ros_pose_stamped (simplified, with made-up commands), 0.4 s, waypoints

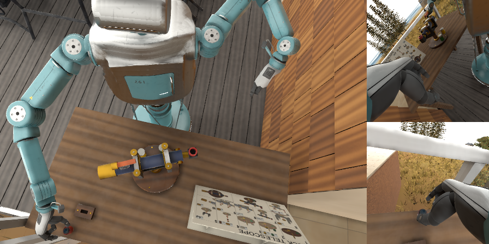R 677 -407 94, 36 34 -87, 68 -74 0, 29, tips 15 17 124, 15 77 126, 6 44 75. L 172 459 224, 0 0 -100, -77 64 0, 33, tips 15 -14 124, 15 -80 125, 6 -44 74. Base. Camera 625 70 1122, -34 5 -94, 10 100 2
right_pose: {position: {x: 0.6773, y: -0.4075, z: 0.0936}, orientation: {x: -0.902, y: -0.350, z: -0.237, w: 0.095}}
right_gripper: {position: 0.0285}
right_thumb: {thumb_x: 0.0148, thumb_y: 0.0168, thumb_z: 0.1240}
right_index: {index_x: 0.0152, index_y: 0.0771, index_z: 0.1256}
right_middle: {middle_x: 0.0064, middle_y: 0.0436, middle_z: 0.0745}
left_pose: {position: {x: 0.1718, y: 0.4593, z: 0.2236}, orientation: {x: -0.425, y: 0.905, z: -0.001, w: 0.001}}
left_gripper: {position: 0.0332}
left_thumb: {thumb_x: 0.0152, thumb_y: -0.0137, thumb_z: 0.1240}
left_index: {index_x: 0.0155, index_y: -0.0801, index_z: 0.1254}
left_middle: {middle_x: 0.0064, middle_y: -0.0438, middle_z: 0.0743}
base: {forward: 0.0000, left: 0.0000, turn_left: 0.000}

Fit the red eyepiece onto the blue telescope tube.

right_pose: {position: {x: 0.6788, y: -0.4078, z: 0.0632}, orientation: {x: -0.902, y: -0.346, z: -0.241, w: 0.091}}
right_gripper: {position: 0.0286}
right_thumb: {thumb_x: 0.0147, thumb_y: 0.0166, thumb_z: 0.1240}
right_index: {index_x: 0.0147, index_y: 0.0769, index_z: 0.1248}
right_middle: {middle_x: 0.0064, middle_y: 0.0436, middle_z: 0.0746}
left_pose: {position: {x: 0.1718, y: 0.4593, z: 0.2234}, orientation: {x: -0.425, y: 0.905, z: -0.001, w: 0.001}}
left_gripper: {position: 0.0326}
left_thumb: {thumb_x: 0.0154, thumb_y: -0.0137, thumb_z: 0.1240}
left_index: {index_x: 0.0156, index_y: -0.0799, index_z: 0.1254}
left_middle: {middle_x: 0.0065, middle_y: -0.0438, middle_z: 0.0744}
